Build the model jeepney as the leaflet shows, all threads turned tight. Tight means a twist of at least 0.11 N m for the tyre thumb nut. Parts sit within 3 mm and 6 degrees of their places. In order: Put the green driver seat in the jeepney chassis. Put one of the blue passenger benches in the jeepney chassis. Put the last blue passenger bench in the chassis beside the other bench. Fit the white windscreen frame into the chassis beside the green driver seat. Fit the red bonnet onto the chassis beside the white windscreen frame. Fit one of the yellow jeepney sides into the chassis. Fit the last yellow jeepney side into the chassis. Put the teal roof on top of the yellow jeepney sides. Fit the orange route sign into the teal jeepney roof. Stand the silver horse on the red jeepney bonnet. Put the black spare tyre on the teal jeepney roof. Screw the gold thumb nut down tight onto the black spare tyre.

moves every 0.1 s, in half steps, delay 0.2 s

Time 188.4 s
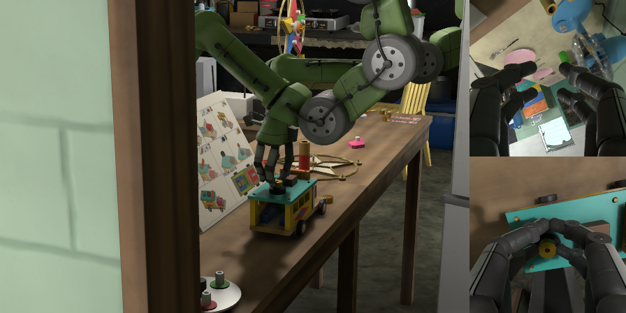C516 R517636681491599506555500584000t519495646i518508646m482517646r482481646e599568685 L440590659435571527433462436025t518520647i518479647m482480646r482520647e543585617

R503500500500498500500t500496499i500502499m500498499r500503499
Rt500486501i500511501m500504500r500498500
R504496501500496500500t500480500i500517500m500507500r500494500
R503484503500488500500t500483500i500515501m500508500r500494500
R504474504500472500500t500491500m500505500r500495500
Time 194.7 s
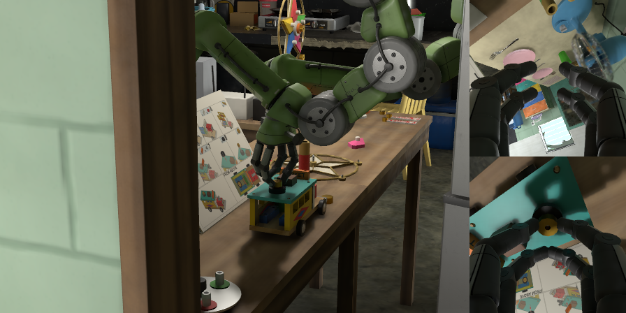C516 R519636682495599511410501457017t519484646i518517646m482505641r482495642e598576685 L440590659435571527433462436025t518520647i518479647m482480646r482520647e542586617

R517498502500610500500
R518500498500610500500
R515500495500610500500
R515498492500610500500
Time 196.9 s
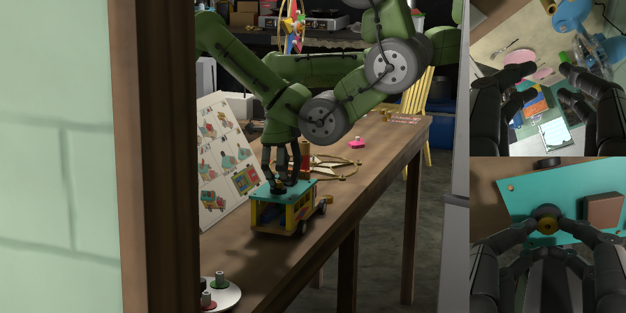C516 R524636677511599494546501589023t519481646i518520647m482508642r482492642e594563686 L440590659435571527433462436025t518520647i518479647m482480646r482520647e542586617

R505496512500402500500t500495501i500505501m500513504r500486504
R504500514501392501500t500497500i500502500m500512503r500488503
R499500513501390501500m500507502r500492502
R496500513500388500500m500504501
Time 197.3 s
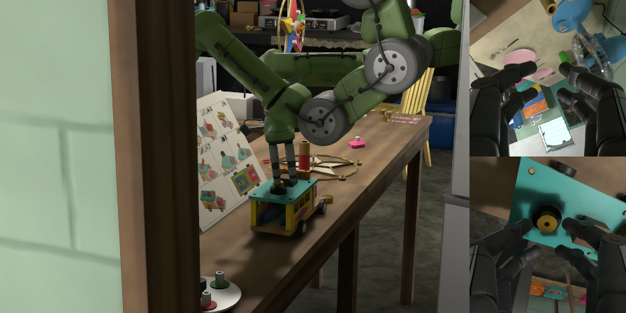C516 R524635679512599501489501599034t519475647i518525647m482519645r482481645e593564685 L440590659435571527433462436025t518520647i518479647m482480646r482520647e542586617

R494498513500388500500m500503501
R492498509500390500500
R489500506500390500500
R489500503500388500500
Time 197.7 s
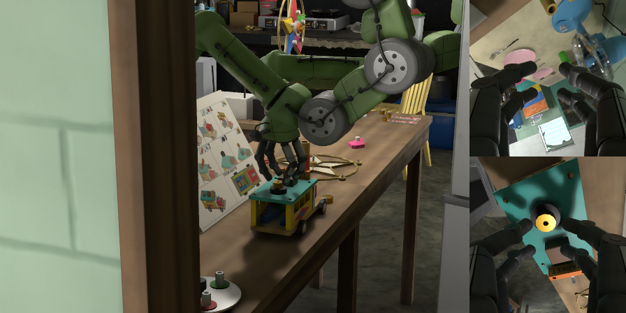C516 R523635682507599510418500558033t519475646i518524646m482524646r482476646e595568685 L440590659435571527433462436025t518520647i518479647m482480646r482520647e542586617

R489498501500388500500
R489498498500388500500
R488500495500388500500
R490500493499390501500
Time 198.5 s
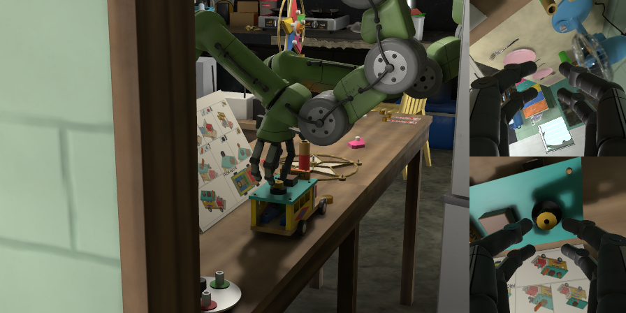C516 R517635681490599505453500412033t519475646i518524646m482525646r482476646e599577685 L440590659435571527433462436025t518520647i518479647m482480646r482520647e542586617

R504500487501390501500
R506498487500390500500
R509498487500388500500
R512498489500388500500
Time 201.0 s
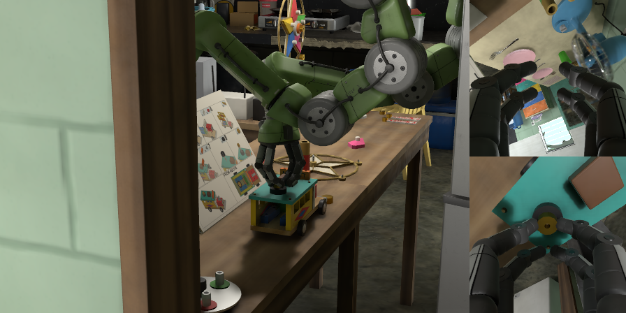C516 R522637674504599489596499527017t519483646i518517645m482506641r482494641e596582686 L440590659435571527433462436025t518520647i518479647m482480646r482520647e542586617

R489498503501610501500
R490498508500610500500
R492498509500610500500
R493498510500608500500
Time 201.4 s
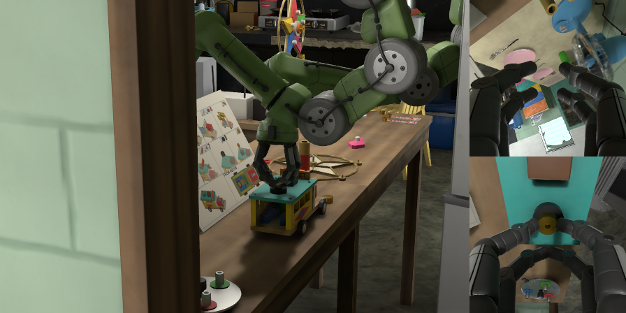C516 R518637675494599490585500447017t519484646i518517645m482505642r482495642e599580686 L440590659435571527433462436025t518520647i518479647m482480646r482520647e542586617

R496498513500610500500
R499498513500610500500
R502498513501610501500
R506500514501610501500
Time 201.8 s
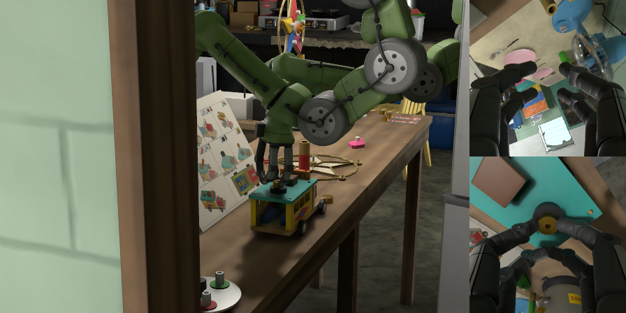C516 R517637678489599498518500402017t519484646i518517645m482505642r482495642e600578686 L440590659435571527433462436025t518520647i518479647m482480646r482520647e542586617

R509498514500610500500
R511498512500608500500
R512498511500608500500
R515498508499610501500e489488498
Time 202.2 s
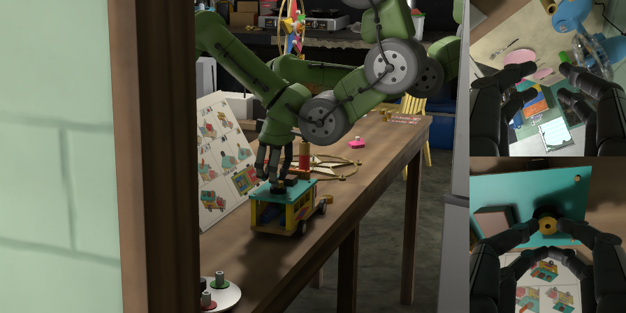C516 R517637681490599506447500415017t519484646i518517645m482505642r482495642e600576685 L440590659435571527433462436025t518520647i518479647m482480646r482520647e542586617

R516498503500612500500e489490498
R516498501500610500500e486482498 Le500500500
R517498499500610500500
R517498496500610500500
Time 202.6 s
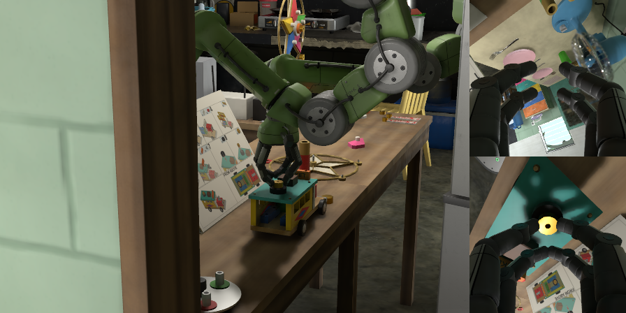C516 R520637683499599512400500493017t519484646i518517645m482505642r482495642e597572685 L440590659435571527433462436025t518520647i518479647m482480646r482520647e542585617

R514498494500610500500
R514498491500610500500e490492502
R512498489500610500500e493502502
R508498488500610500500e494502503
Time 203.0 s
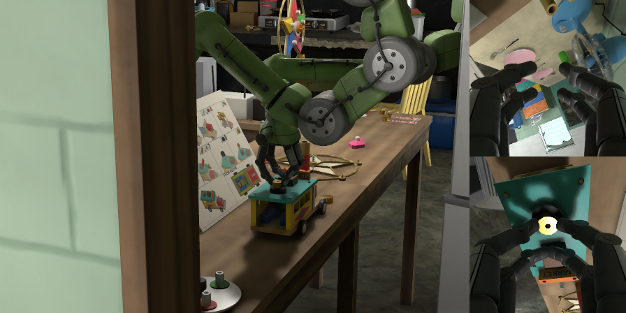C516 R523637682508599509421500561017t519484646i518517645m482505642r482495642e595568685 L440590659435571527433462436025t518520647i518479647m482480646r482520647e542585617

R506498487500610500500e497498503
R504498487500610500500e500500503
R499498486501610501500
R498500487501602501500
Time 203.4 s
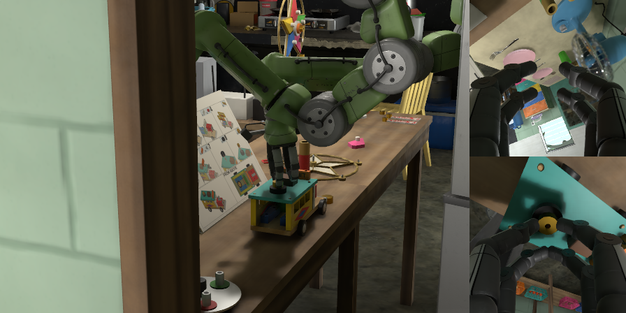C516 R525636678512599500503500600017t519484646i518517645m482505642r482495642e594568685 L440590659435571527433462436025t518520647i518479647m482480646r482520647e542586617

R501498493500564500500
R501498499
hold
hold
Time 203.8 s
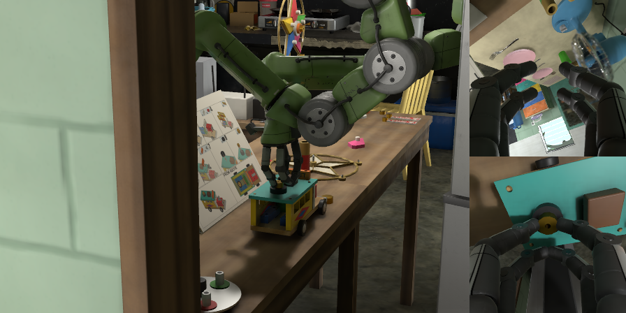C516 R524637676510599493558500581017t519484646i518517646m482505642r482495642e595566686 L440590659435571527433462436025t518520647i518479647m482480646r482520647e542586617

Rt500518492i500474488m500484491r500515491
Rt500506498i500491497m500494498r500506498
Rt500499500i500501500m500501500r500499500
R504498501500494500500t500499500i500501500m500501500r500499500
R504492504500472500500t500499500i500501500m500502500r500499500
R506488505500444500500t500498500i500502500m500502500r500498500
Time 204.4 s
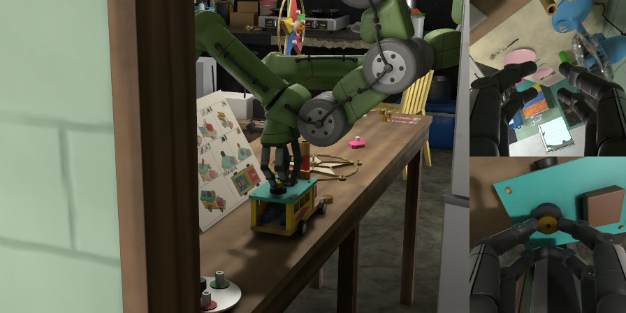C516 R524637676510599493558500582020t519482646i518519646m482507643r482493643e595566686 L440590659435571527433462436025t518520647i518479647m482480646r482520647e542586617

R508490510499416501500t500495500i500506500m500508501r500492501
R506498514500396500500t500494500i500506500m500513502r500487502
R502500515501386501500i500504500m500513503r500487503e500526497 Le500498500
R498500514500384500500m500510503r500490503e503530497 Le500496500
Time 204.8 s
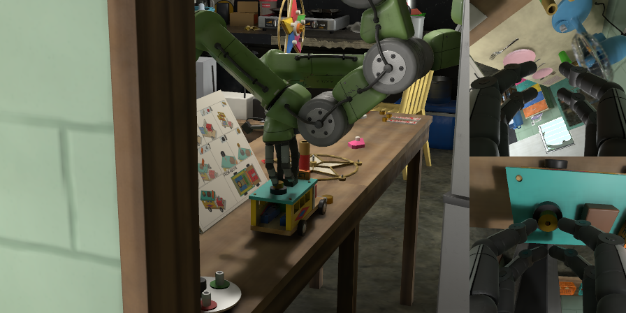C516 R525635678512599498511500599027t519479646i518522646m482511643r482489643e594567685 L440590659435571527433462436025t518520647i518479647m482480646r482520647e542586617

R496500513500384500500t500499500m500506502r500493502
R492498512500386500500m500504501
R492498509500386500500
R489498506500384500500
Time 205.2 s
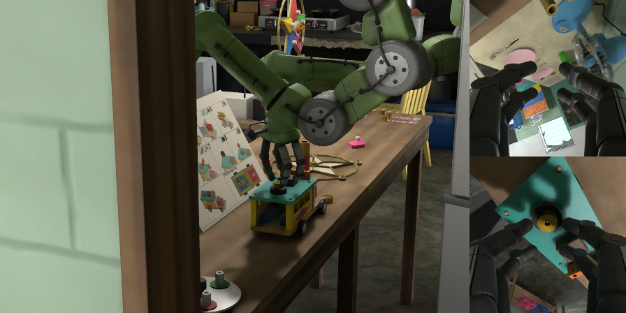C516 R524635681508599508431500572033t519475646i518525646m482523646r482477646e595573685 L440590659435571527433462436025t518520647i518479647m482480646r482520647e542586617

R489500503500384500500
R487500502500384500500
R487500496500384500500
R490498493500384500500
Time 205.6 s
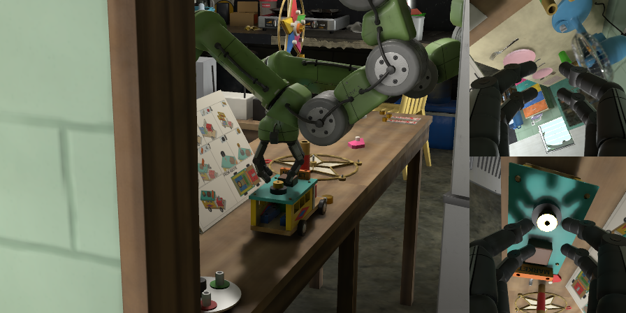C516 R521635683501599512400500504033t519475646i518525646m482525646r482476646e597577685 L440590659435571527433462436025t518520647i518479647m482480646r482520647e542586617

R491498492500386500500
R494500489500386500500
R495498485499384501500
R498498485499384501500
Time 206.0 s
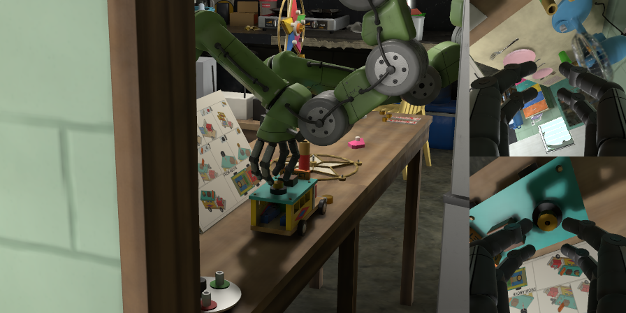C516 R517635681491599507442500419033t519475646i518525646m482525646r482476646e599582685 L440590659435571527433462436025t518520647i518479647m482480646r482520647e542586617

R502500486500384500500
R506500487500384500500
R508498485500384500500
R511498488501384501500
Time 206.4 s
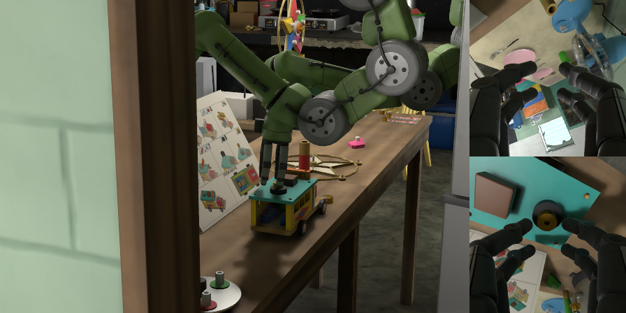C516 R517635677489599497526500403033t519475646i518525646m482525646r482476646e600584686 L440590659435571527433462436025t518520647i518479647m482480646r482520647e542586617

R514500491500384500500
R515498492500386500500
R517500496500386500500
R517500499500384500500
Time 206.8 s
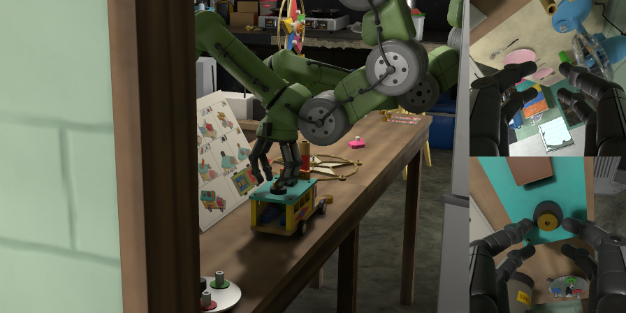C516 R519635675496599490591500459033t519475646i518525646m482525646r482475646e598585686 L440590659435571527433462436025t518520647i518479647m482480646r482520647e542586617

R517498502500384500500
R517498505500388500500
R513506506500408500500
R509510505500432500500
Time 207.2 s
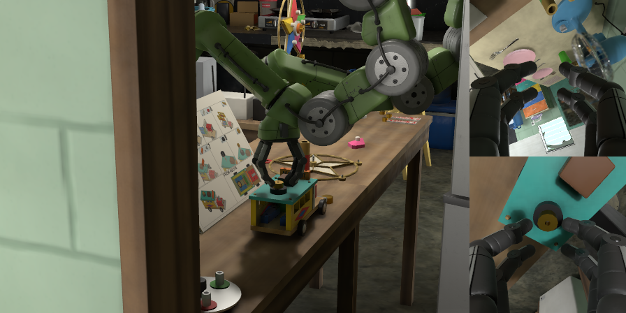C516 R522635675504599490594500534033t519475646i518525646m482525646r482475646e595586686 L440590659435571527433462436025t518520647i518479647m482480646r482520647e542586617

R506506503500462500500
hold
R504500501500498500500
hold
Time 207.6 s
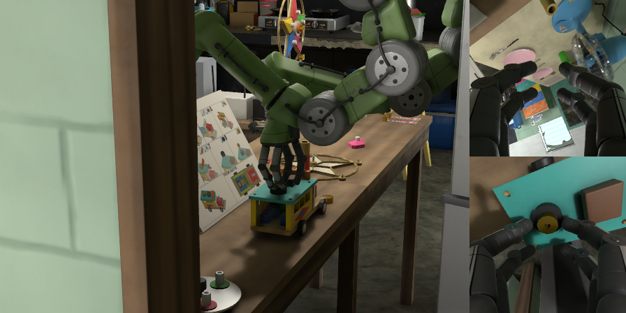C516 R524636676509599493563500577033t519475646i518525646m482525646r482475646e594587686 L440590659435571527433462436025t518520647i518479647m482480646r482520647e542586617

R503498500
Rt500502500i500498500m500498500r500502500
Rt500508500i500493500m500492500r500507500
R503500500500502500500t500512500i500489500m500488500r500511500
Rt500511500i500489500m500488500r500511500
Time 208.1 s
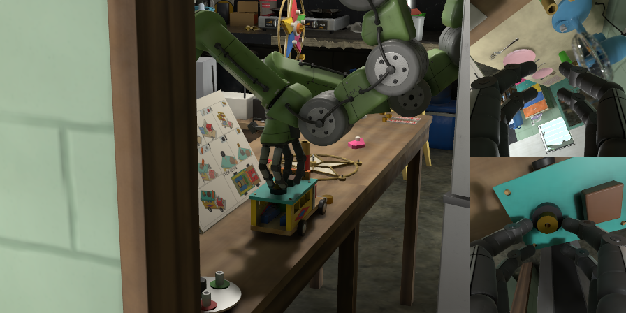C516 R524636676509599493563500578032t519476646i518524646m482524646r482476646e594587686 L440590659435571527433462436025t518520647i518479647m482480646r482520647e542586617

R503500500500506500500t500502499i500496499m500496499r500504499
R501500499500524500500t500510495i500484493m500487494r500513494
R498500496500548500500t500519490i500471485m500477486r500523487
R494498495499578501500t500524488i500468482m500473484r500527484
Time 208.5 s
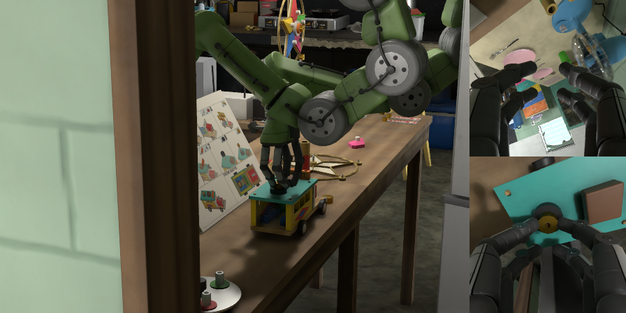C516 R524636676509599493567499575020t519483647i518518647m482513646r482486646e594587686 L440590659435571527433462436025t518520647i518479647m482480646r482520647e542586617

R491498495499600501500t500523488m500481488r500520488
R489498498500608500500t500525488i500466482m500479488r500521488
R487498499500610500500
R487498502500610500500
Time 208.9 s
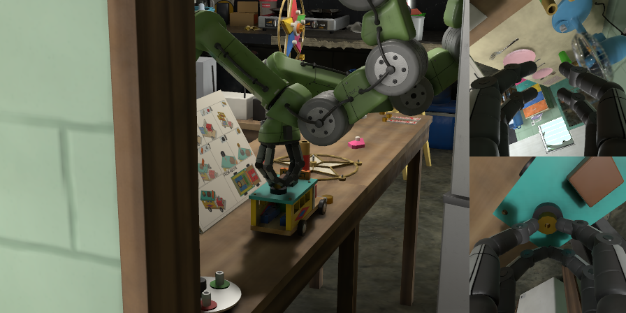C516 R522637674504599489595500531017t519484646i518517646m482505641r482495641e596586686 L440590659435571527433462436025t518520647i518479647m482480646r482520647e542586617

R490498505500610500500
R490498508500612500500
R493498510500610500500
R495498512500610500500
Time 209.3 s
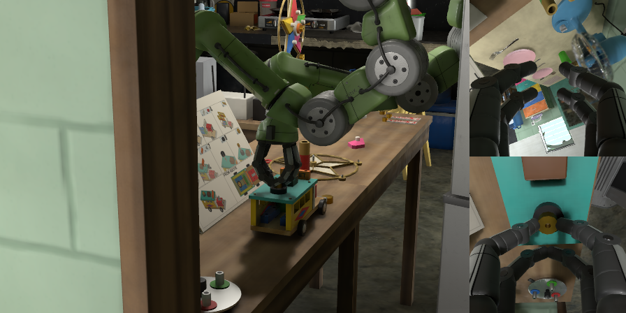C516 R519637675495599490586500450017t519484646i518517646m482505642r482495641e598585686 L440590659435571527433462436025t518520647i518479647m482480646r482520647e542586617

R496498513500612500500
R501498514500612500500
R504498514500610500500
R506498514500610500500
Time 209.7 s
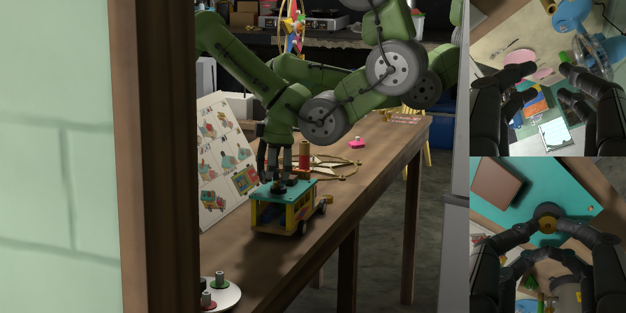C516 R517637678489599498509499400017t519484646i518517646m482505642r482495641e600582686 L440590659435571527433462436025t518520647i518479647m482480646r482520647e542586617

R509500514501610499500
R512498511501612499500
R513498509500612500500
R516498506500612500500
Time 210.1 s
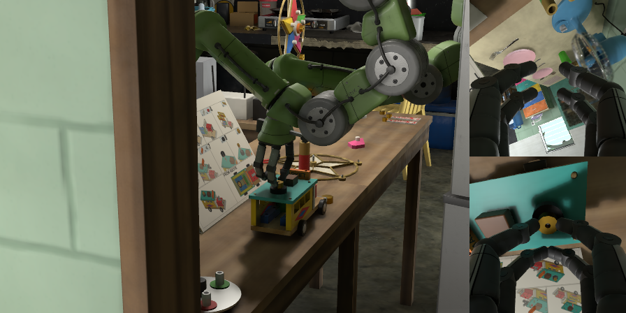C516 R517637681491599507440500420017t519484646i518517646m482505642r482495641e600580685 L440590659435571527433462436025t518520647i518479647m482480646r482520647e542586617

R516498503500612500500
R517498499501610501500
R517498496500610500500
R515498495500610500500
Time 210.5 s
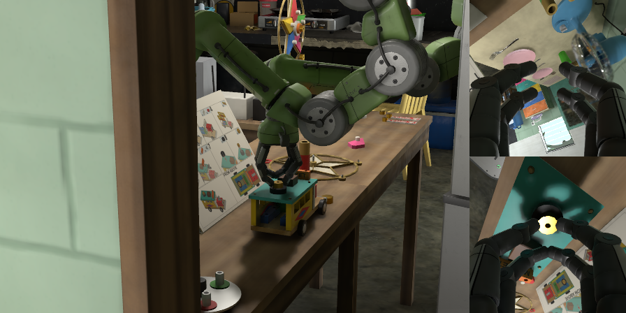C516 R521637683501599511400500503017t519484646i518517646m482505642r482495641e597574685 L440590659435571527433462436025t518520647i518479647m482480646r482520647e542586617

R514496494500612500500
R512498489500612500500
R509498487500612500500
R506498487500612500500
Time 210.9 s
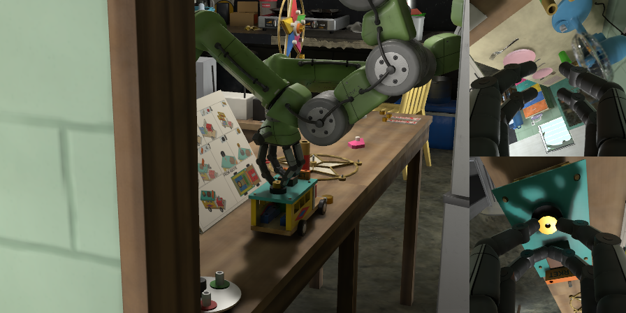C516 R524637681509599508436500577017t519484646i518517646m482505642r482495641e595568685 L440590659435571527433462436025t518520647i518479647m482480646r482520647e542586617

R505498486499612501500
R502498486501610501500
R499498489500602500500
R498498493500564500500
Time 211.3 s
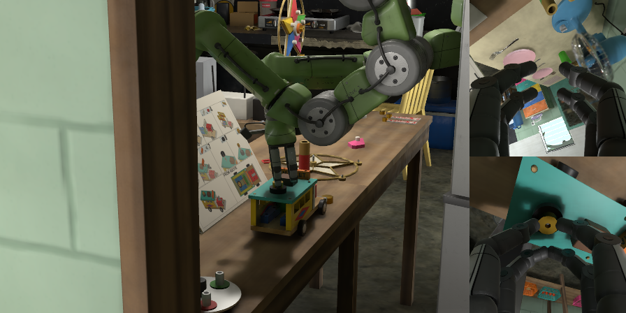C516 R525637678512599499505500600017t519484646i518517646m482505642r482495641e594564685 L440590659435571527433462436025t518520647i518479647m482480646r482520647e542586617

R501498499500522500500
R503498500
hold
Rt500518492i500473488m500484492r500516492
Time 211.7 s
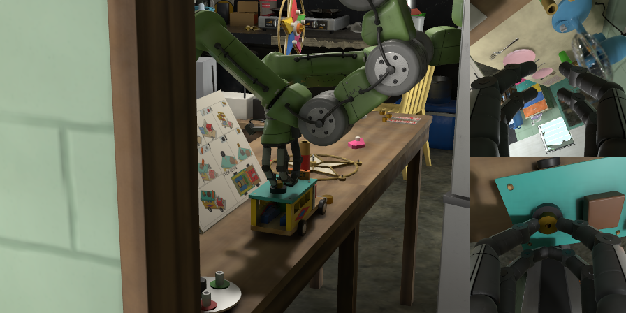C516 R524637676510599494551500586017t519484646i518517646m482505642r482495641e594562686 L440590659435571527433462436025t518520647i518479647m482480646r482520647e542586617

Rt500506498i500490497m500494498r500506498
Rt500499500i500501500m500501500r500499500
Rt500499500e503512500 Le500498500
R504498501500494500500t500499499i500502499m500501499r500499499
R504492504500472500500t500498500i500502500m500502500r500498500
R505488507500446500500t500495500i500505500m500508501r500492501
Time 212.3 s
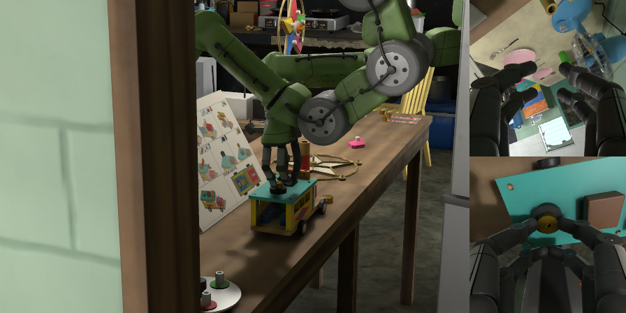C516 R524637676510599494551500586021t519482646i518519646m482507642r482493642e594563686 L440590659435571527433462436025t518520647i518479647m482480646r482520647e542585617

R505492510500420500500t500493500i500506500m500513503r500488503
R505498512501404501500t500495500i500504500m500514503r500487503
R502500513501398501500m500511503r500490503
R499500513500398500500r500493502
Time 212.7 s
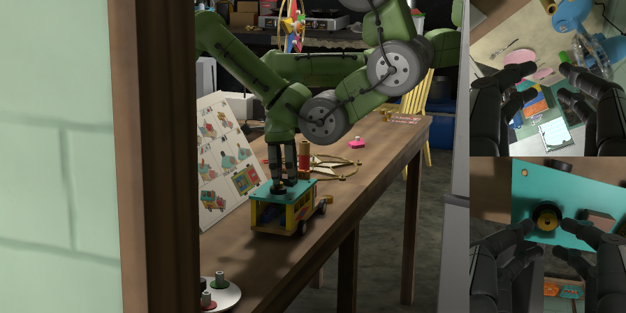C516 R525635678512599499506500600032t519476646i518524646m482515644r482484644e594564685 L440590659435571527433462436025t518520647i518479647m482480646r482520647e542585617

R496498513500398500500m500504501
R495500512500396500500
R492500509500396500500
R492500506500396500500
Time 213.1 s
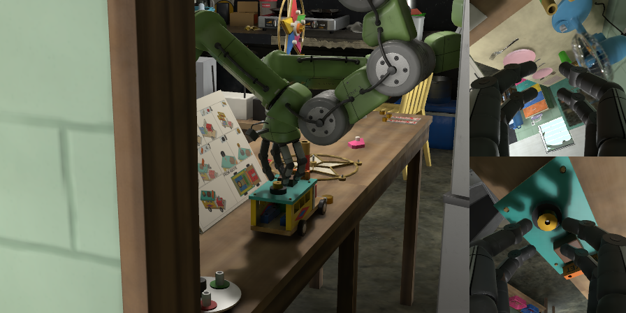C516 R524635682508599509426500568033t519475646i518524646m482524646r482476646e595569685 L440590659435571527433462436025t518520647i518479647m482480646r482520647e542585617

R490500505500396500500
R490500502500396500500
R490498499500398500500
R490500496500400500500
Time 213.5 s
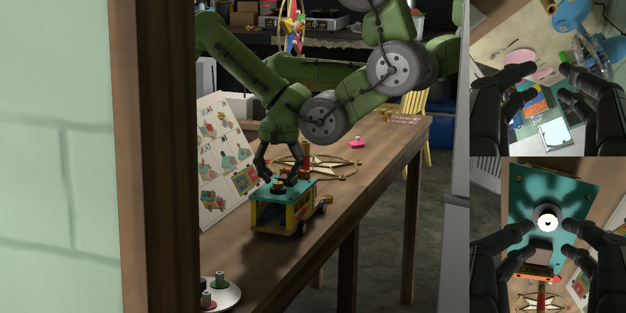C516 R521635683501599512400500505033t519475646i518524646m482525646r482476646e597572685 L440590659435571527433462436025t518520647i518479647m482480646r482520647e542585617

R491504495499414501500
R494510495499432501500
R498508496501460501500
R501500499
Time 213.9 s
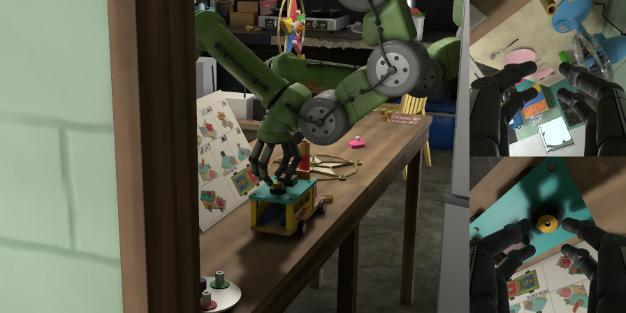C516 R518636682493599509420500440033t519475646i518524646m482525646r482476646e599576685 L440590659435571527433462436025t518520647i518479647m482480646r482520647e542585617

hold
hold
R501500501t500502500i500498500m500498500r500502500
R500500503500502500500t500507500i500493500m500493500r500507500
Rt500511500i500489500m500489500r500511500
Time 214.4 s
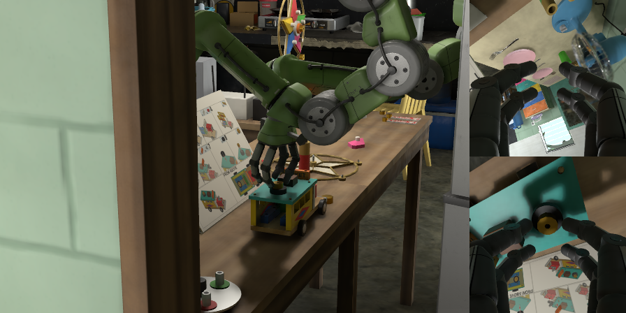C516 R518637681492599509428500431033t519475646i518524646m482525646r482476646e600577685 L440590659435571527433462436025t518520647i518479647m482480646r482520647e542585617

R503498500500506500500t500511500i500489500m500489500r500511500
R506498503500524500500t500503499i500495498m500495498r500505498
R507500504500546500500t500511494i500482492m500485493r500515493
R512500505500572500500t500520489i500469483m500476485r500524485
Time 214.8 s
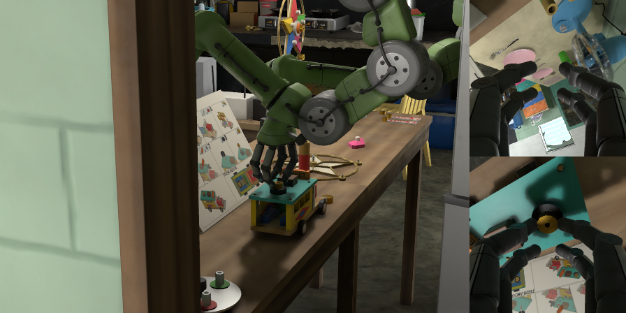C516 R518637682492599509424500435021t518482647i518519647m482515646r482486646e599577685 L440590659435571527433462436025t518520647i518479647m482480646r482520647e542585617

R513498504500592500500t500523488i500467482m500475485r500525485
R514498502500600500500t500524489i500466483m500479489r500521489
R516498501499600501500m500480490r500520490
R515498498499592501500i500467483
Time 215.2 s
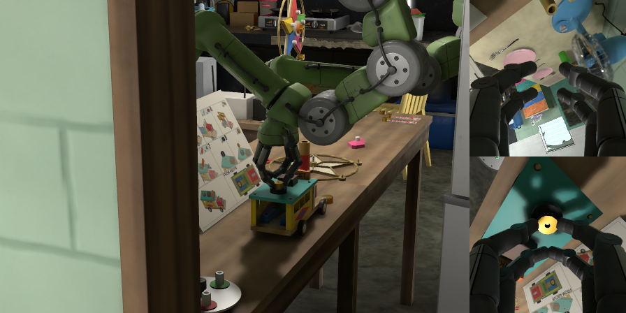C516 R520637683497599512402500478018t518483645i518517645m482505641r482495641e598574685 L440590659435571527433462436025t518520647i518479647m482480646r482520647e542585617

R514498496500582500500r500520488
R510498495500572500500
R507498495500562500500e492496500
R507498495500552500500e494508500 Le497502500
